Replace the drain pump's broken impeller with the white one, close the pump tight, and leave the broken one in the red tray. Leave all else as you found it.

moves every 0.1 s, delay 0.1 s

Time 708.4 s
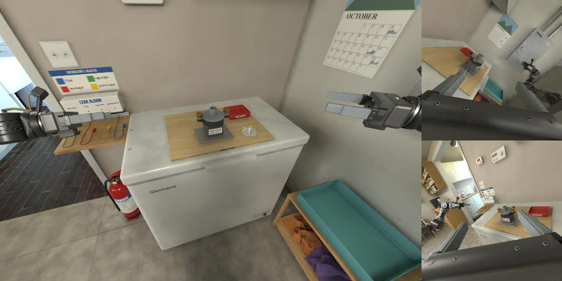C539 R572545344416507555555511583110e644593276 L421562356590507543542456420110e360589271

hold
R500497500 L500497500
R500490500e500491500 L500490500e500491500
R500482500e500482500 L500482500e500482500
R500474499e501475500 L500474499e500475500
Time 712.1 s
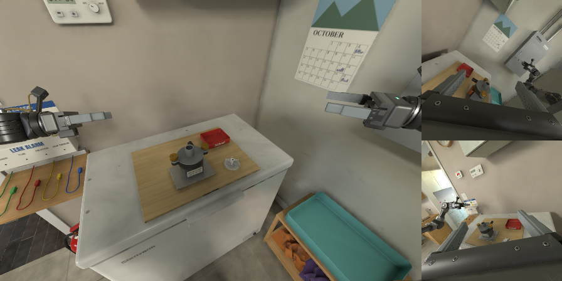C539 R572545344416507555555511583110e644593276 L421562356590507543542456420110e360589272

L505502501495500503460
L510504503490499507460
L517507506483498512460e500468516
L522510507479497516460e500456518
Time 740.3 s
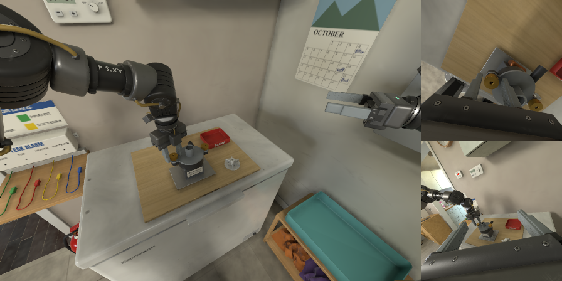C539 R572545344416507555555511583110e644593276 L464607354500600500575500566041e430513304

L499500500500563500500e499500499
L500500500500564500500e499499499
L500500499500564500500e499500500
L500500500500564500500e499500500
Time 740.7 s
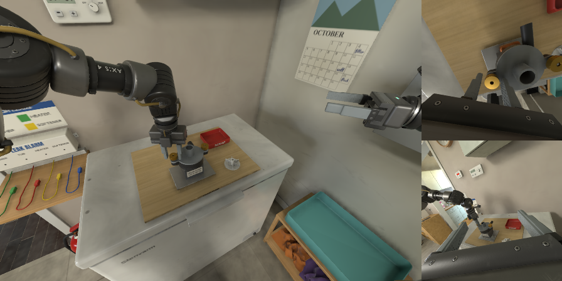C539 R572545344416507555555511583110e644593276 L464606354500600500599500485041e430513304

L500500500500564500500e500500500
L500500500500563500500e500500500
L500500500500564500500e499500500
L500500500500563500500e499500500
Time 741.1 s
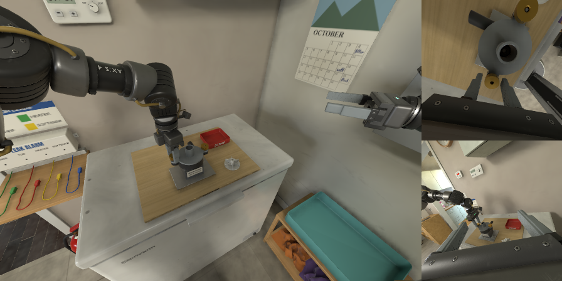C539 R572545344416507555555511583110e644593276 L464607354499600500552500414041e430513304

L500500500500564500500e500498499
L500500500500563500500e501498499
L500499500500564500500
L499500500500564500500
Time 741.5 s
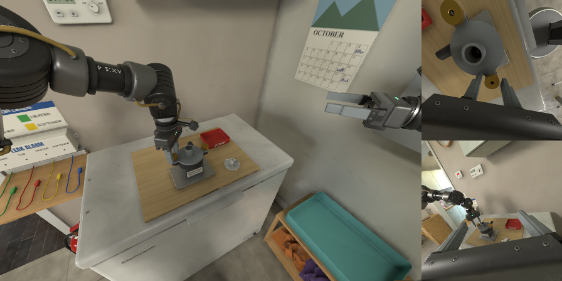C539 R572545344416507555555511583110e644593276 L464607354500600500468500405041e430513304

L499499499500552500460
L500500499499527500500
hold
L500500500500501500500
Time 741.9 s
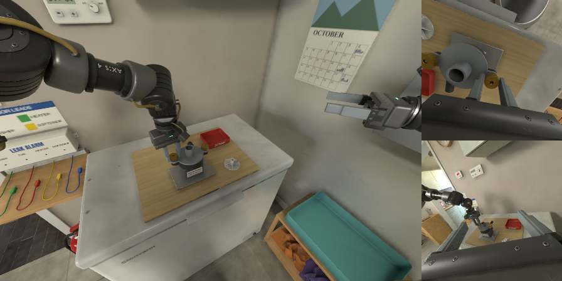C539 R572545344416507555555511583110e644593276 L464607354500600500416500446030e433510302

L500500500500487500500
L500500500500464500500
L500500500500444500500
L500499500500437500500
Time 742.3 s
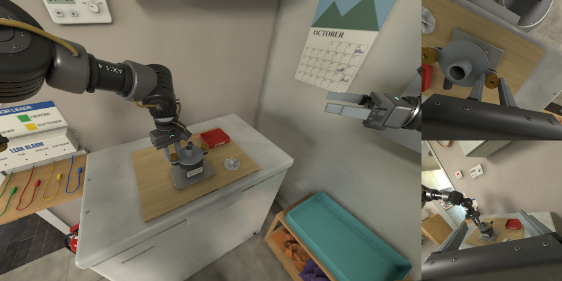C539 R572545344416507555555511583110e644593276 L464607354500600500428500431029e432511303

L500499500500436500500
L500499500500437500500
L500499500500436500500
L500499500500436500500
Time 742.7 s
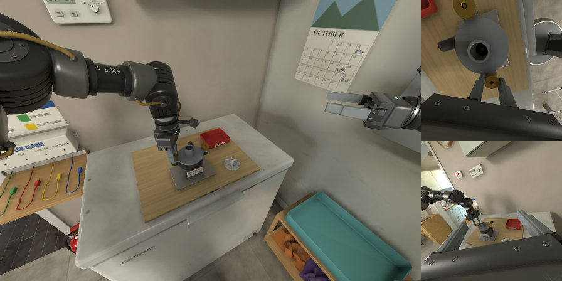C539 R572545344416507555555511583110e644593276 L464607354500600500506500400029e428516305

L500498500500436500500
L500498500500437500500e496508503
L500498500500437500500e498504501
L500498500500436500500e500499499
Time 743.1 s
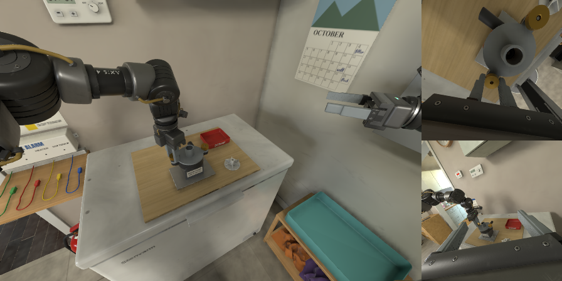C539 R572545344416507555555511583110e644593276 L464607354500600500580500440029e426521308

L500498500500437500500e501498499
L500498500500436500500e500497499
L500497500500436500500e500499500
L500497500500436500500e500499499
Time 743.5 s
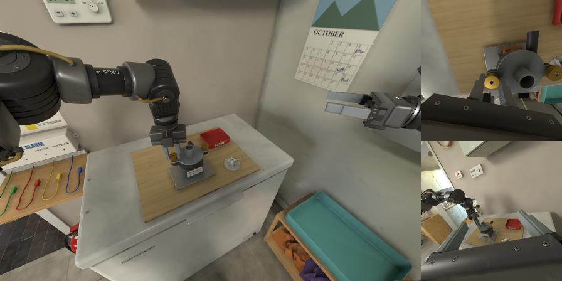C539 R572545344416507555555511583110e644593276 L464606354500600500597500524029e425521308

L500497500500437500500e500500500
L500497500500437500500e500498499
L500497500500436500500e500497499
L500497500500436500500e501498499
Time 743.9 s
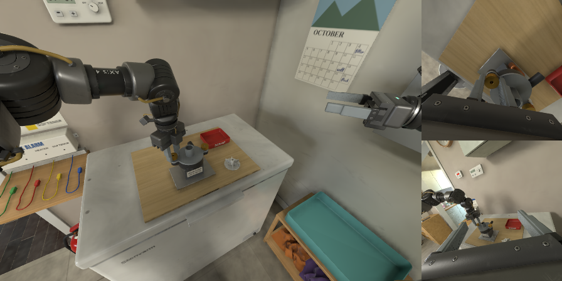C539 R572545344416507555555511583110e644593276 L464606354500600500545500589029e425522308

L500496500500436500500e500498499
L500496500500436500500e501497499
L500496500500436500500e501497499
L500496500500437500500e500500500
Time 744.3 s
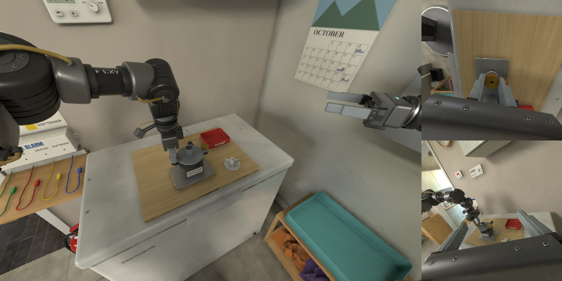C539 R572545344416507555555511583110e644593276 L464606354500600500459500591029e425521307

L500496500500436500500e501499500
L500496500500437500500
L500496500500449500500e499502501
L499500500500473500500
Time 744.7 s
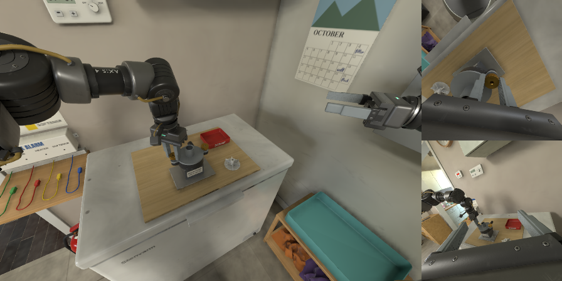C539 R572545344416507555555511583110e644593276 L464605354500600500402500518029e425522308

hold
hold
hold
hold
Re495504508
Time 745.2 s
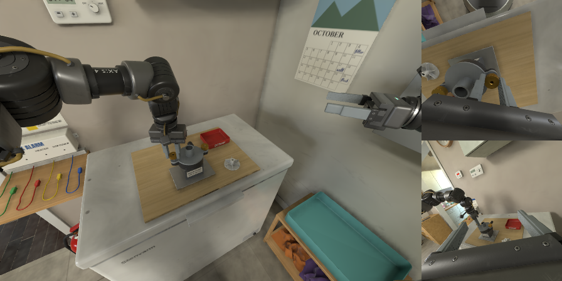C539 R572545344416507555555511583110e644593276 L464605354500600500400500504029e425522308

Re491507515
R499500501499500500460e491506515 L500498500
R492503504494500498460e502490507 L500490500
R484507508489501496460e510473503 L500482499500501500500e504485494
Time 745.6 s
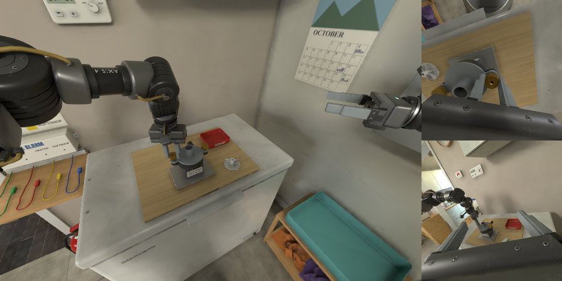C539 R572545344416507554555511583110e641595280 L464605354500600500400500504029e425522308

R478508509486502494460 L498483498500507500500e503481492
R477509510484502494460 L496490496500515500500e499484492
R478510510484502494466 L495496495500520500500
R479510511484503495500 L494498495500521500500
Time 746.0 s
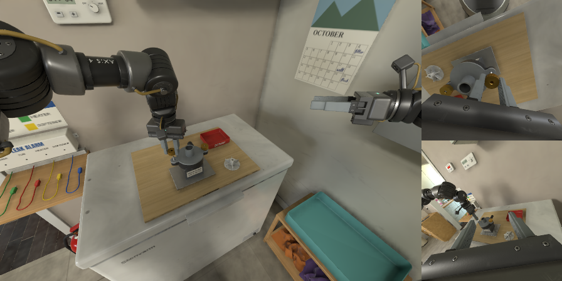C539 R565548348418522553557522579066e645581282 L463600354500600500401500513029e425516306

R480509511485504495500 L495498494500522500500
R482509510486504495500e489478528 L495499493500523500500
R482509509487504495500e482486536 L495500494500523500500
R481509508487504495500 L494500495500522500500
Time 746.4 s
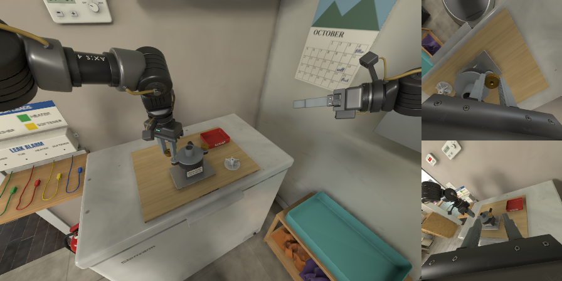C539 R557552352423539550563534570046e645567289 L462599351500600500410500543029e423513304

R479509509486505494500 L494500494500524500500
R473511511483506492500e468474545 L492500492500531500500
R467514513480508491500e468459539 L491500490500538500500e495494497
R463517514477510489500e465446534 L489500489500543500500e490490493
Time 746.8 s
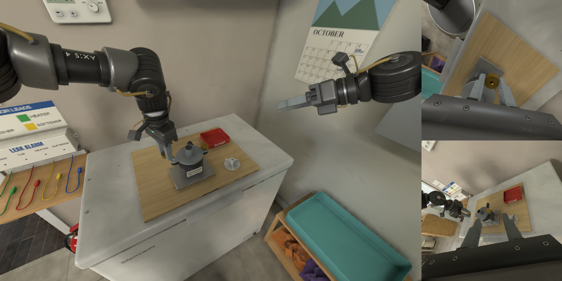C539 R548556356430554546570542558046e634561305 L459599349500600500430500572029e420511302

R461519515476513488500e459441532 L489500488500547500500e490488491
R459521515476514486500e449439531 L488501487500550500500e491486490
R457523514477516485500e439443530 L488501486500552500500e491487489
R456524513478517485500e430448527 L487502486499553500500e490489490
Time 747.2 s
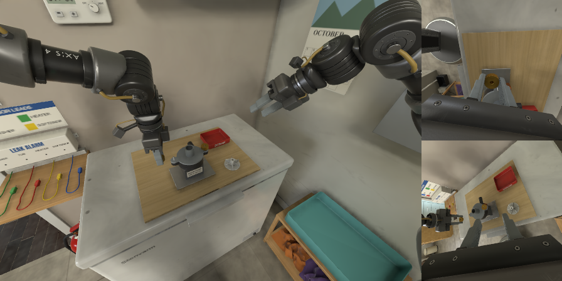C539 R533564362447577534584544532046e618539319 L455600344500600500487500599029e416507299

R454525511480517484500e423453522 L488504487500555500500e488495493
R454526509482516485500e418459516 L489513488500555500500e485505499
R453528506484516485500e413466510 L491527490500554500500e485518507
R455528505486516485500e410474504 L494542494500550500500e488529515
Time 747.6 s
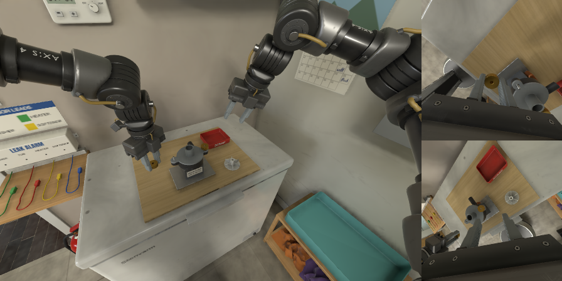C539 R515574367471594518596530500046e588520328 L450602339500600500557500582029e412505296

R456529505487515485500e403482498 L497552498500545500500e491539520
R460529505489514486500e407492493 L500555499500537500500e496541520
R468530503493511489500e425503492 L500552500500526500500e497542518
R480527502496507493500e451507494 L501542499500516500500e496537514
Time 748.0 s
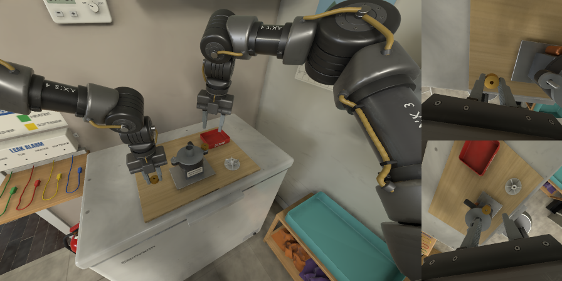C539 R498585369493600504597508476046e551513328 L449621337500600500594500533029e408518303

R491522501498503497500e476506497 L501529499
R498516500499501499500e492504500 L502516500501503500519
R501511499e500503501 L501507500
R501506499 L500501499500500500500
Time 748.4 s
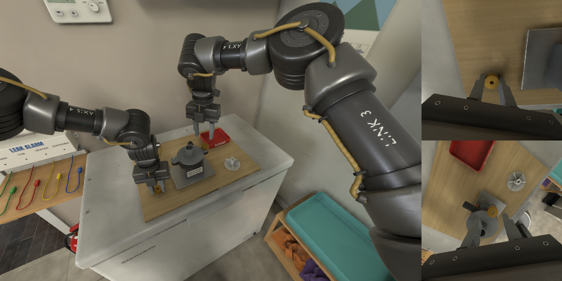C539 R492594369500600500595500470046e538515326 L449634337500600500598500519030e408530307

R500504500
hold
L500500500
hold
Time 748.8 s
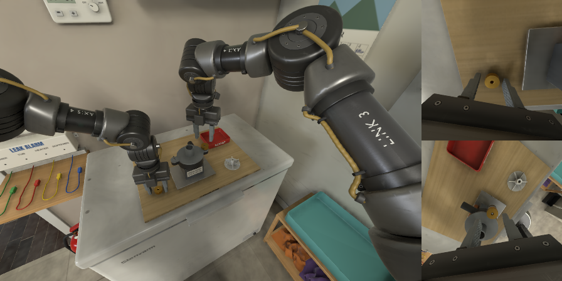C539 R492596370500600500595500470046e538515327 L449634337500600500598500519048e407530307

hold
hold
R500508500 L500490500
R501515500 L500478500501500500510
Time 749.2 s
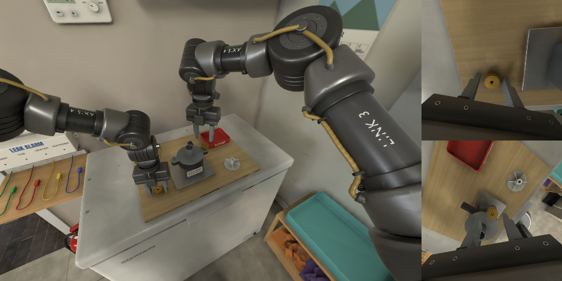C539 R492596370500600500595500470046e538515327 L449634337500600500598500519048e407530307

R502521500 L499464502503501500500
R502520500 L498457503507502500500
R500518499 L497461505512503500500
R500514499501500500460 L494470506517504500500
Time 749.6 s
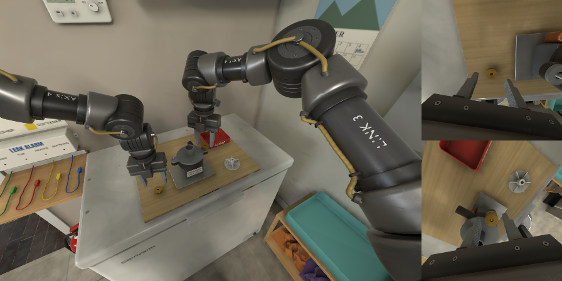C539 R493604370500600500595500470046e539520329 L448620338500600507598499517058e405521303

R500508499500500500460 L493479507519505500500
R500503500500500500460 L493482508520505500500e484485485
R500500501500500500463 L494483508520505500500e487487487
L494482507520505501500
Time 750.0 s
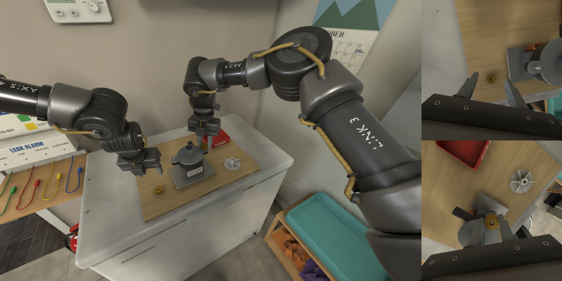C539 R493607369500600500595500470028e540522330 L446612341501595532599495510058e399514297

L494481507520505501500
L494482508520505502500
L494482508520504502500
R501499500500497500500 L494482507520504502500
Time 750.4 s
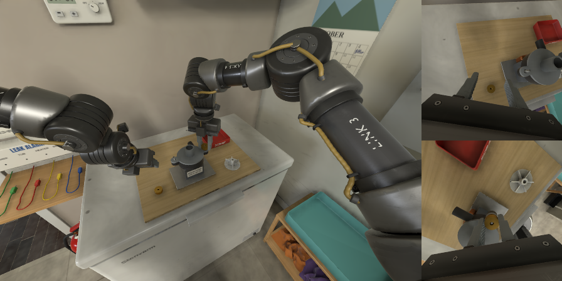C539 R493607370500600500595500470028e540522330 L443605344503582557600496502058e394511293

R501499500500477500500 L494482506519504502500
R500499500500455500500 L494483506517503502500
R501499500500443500500 L496487504513502502500
R501499500500439500500e498493496 L498491503510502502500
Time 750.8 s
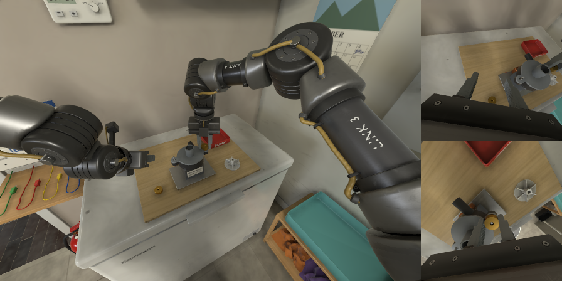C539 R493607370500600500600500508028e539521329 L441598347504566575600498496058e391511291

R501499500500440500500e500497498
R501499500500439500500e501500500 L500498501
R501499501500438500500e502500500
R502499501500439501500e502500501
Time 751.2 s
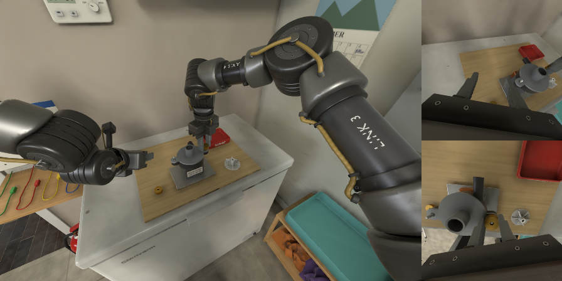C539 R493607369500600500561500579028e539519328 L440596347504561579600500495058e391511291

R502499501500440501500e502499500
R502499501500440500500e501499500 L501500500
R502499501500439500500e500500500
R502499501500439500500e500500500
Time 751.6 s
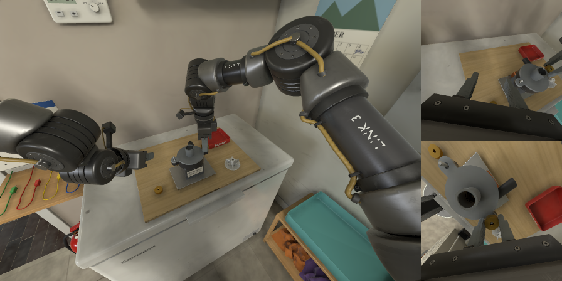C539 R493607369500600500483500598028e539519328 L440596347504561579600500495058e391511291

R502499502500439500500
R502499502500444500500
R502499502500463500500
R502499502500484500500
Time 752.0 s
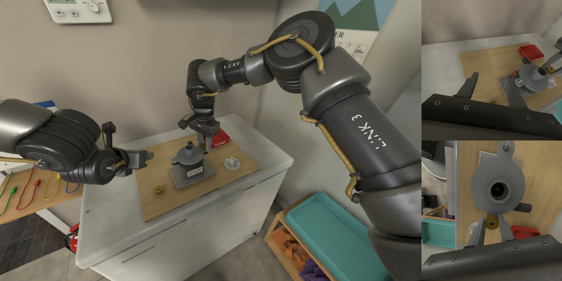C539 R493607369500600500418500557028e538517328 L440596347504561579600500495058e391511291

hold
hold
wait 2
R501499502501501500513
hold
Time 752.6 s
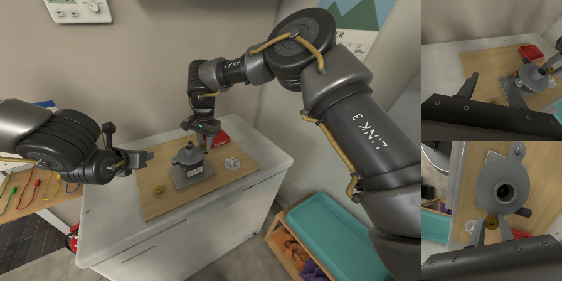C539 R493607369500600499414500551028e538516327 L440596347504561579600500495058e391511291

hold
R501500501
R500500500500505500500
R500500499500525500500
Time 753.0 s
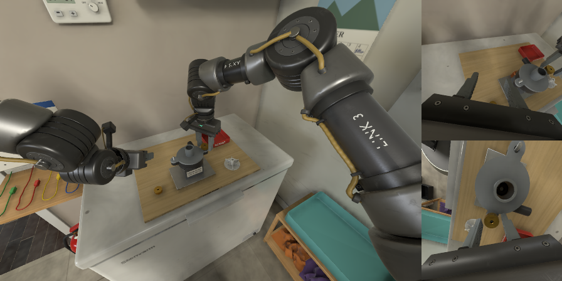C539 R493607370500600500414500551041e538516327 L440596347504561579600500495058e390511290

R499500499500547500500
R500500500500560500500
R500500500500563500500
R500500500500564500500
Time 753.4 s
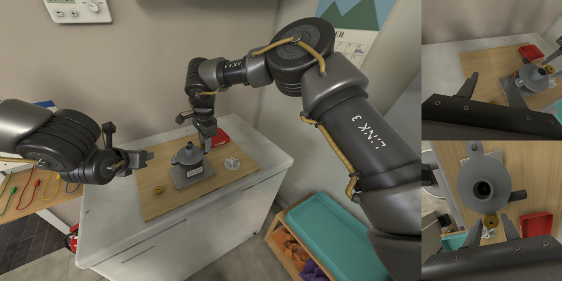C539 R493607370500600500461500592041e539519329 L440596347504561579600500495058e391511290

R500500499500563500500
R500500499500563500500e502509504
R500500500500563500500e500502501
R500500500500563500500e499500500
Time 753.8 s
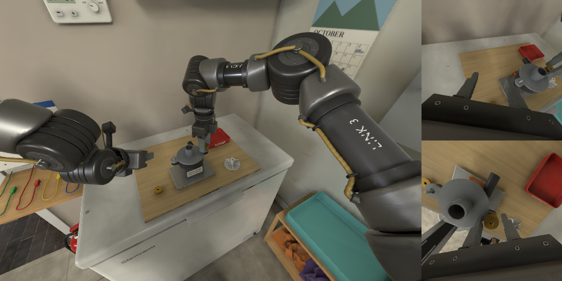C539 R493607369500600500546500589041e541524331 L440596347504561579600500495058e391511290

R500500500500564500500e499498499
R500500499500564500500e500501500
R500500500500564500500e500500500
R500500500500563500500e500500500
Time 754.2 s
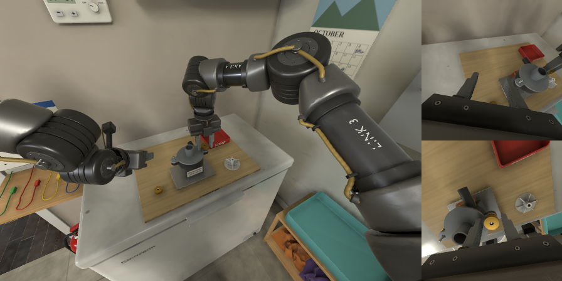C539 R493607369500600500598500522041e540524331 L440596347504561579600500495058e391511291

R500500500500563500500e499498499
R500500499500564500500e500500500
R500499499500564500500e500500500
R500499500500564500500e500501500
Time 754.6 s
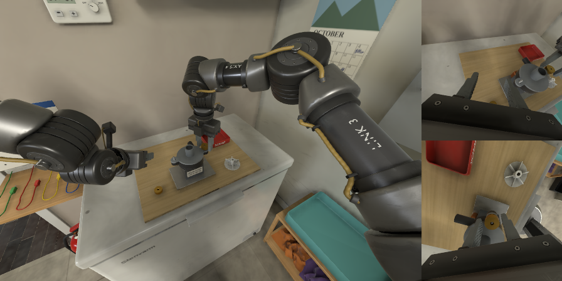C539 R493607369500600500579500439041e540524331 L440596347504561579600500495058e391511291

R500500500500563500500e499500500
R500500500500563500500e500500500
R500500500500564500500e500500500
R501500500500565500500e500500500
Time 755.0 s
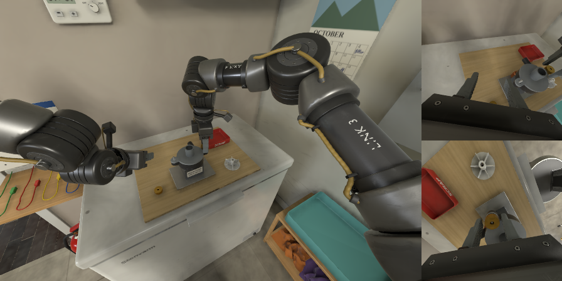C539 R493607369500600500505500400041e540524331 L440596347504561579600500495058e391511291

R501500500500563500500e500498499
R500500500500563500500e500500500
R500499499500564500500e500500500
R500500499500564500500
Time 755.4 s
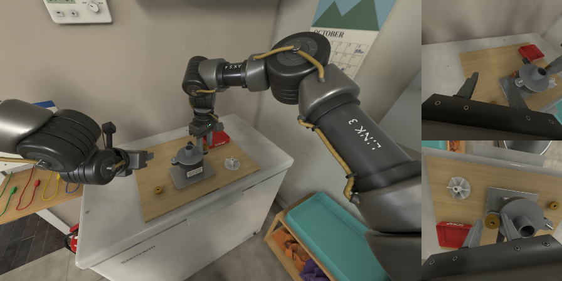C539 R493607369500600500427500432041e540524331 L440596347504561579600500495058e391511291

R500500500500560500460e502507503
R500500500500540500500
R500500500500517500500
hold
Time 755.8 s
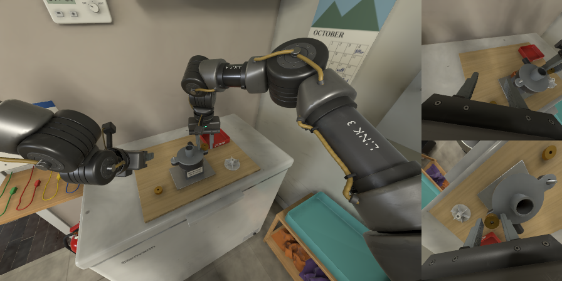C539 R493607369500600500400500493031e540526332 L440596347504561579600500495058e390511291

hold
hold
R500500500500496500500
R500500500500476500500
R500500500500453500500e499489495
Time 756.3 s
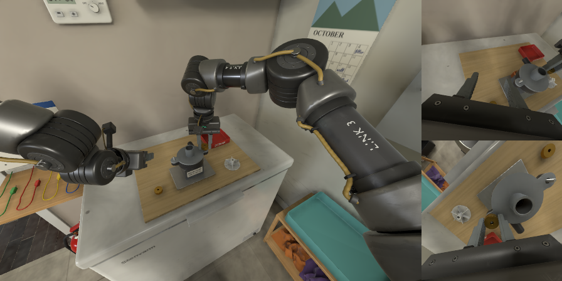C539 R493607369500600500400500492028e540526332 L440596347504561579600500495058e391511291

R500500500500440500500
R501500500500437500500
R501500500500437500500e496485492
R501500500500437500500e497489494
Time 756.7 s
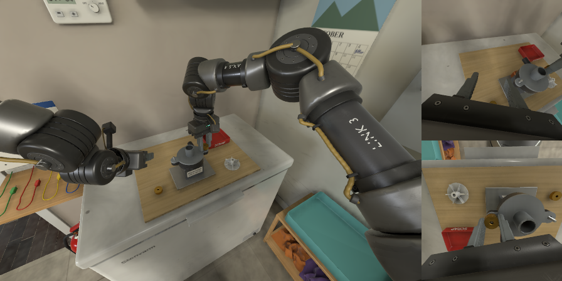C539 R493607369500600500431500427028e540522330 L440596347504561579600500495058e391511291

R501500500500437500500e498496498
R501500500500437500500e500499500
R501500501500436500500e500500500
R501500501500437500500e499500500
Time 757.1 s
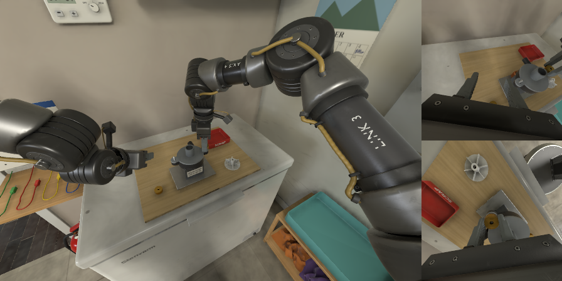C539 R493607369500600500511500401028e539519328 L440596347504561579600500495058e391511291

R501500501500436500500e500500500
R501500501500437500500e500500500
R501500501500436500500e500501500
R501500501501436500500e500499500
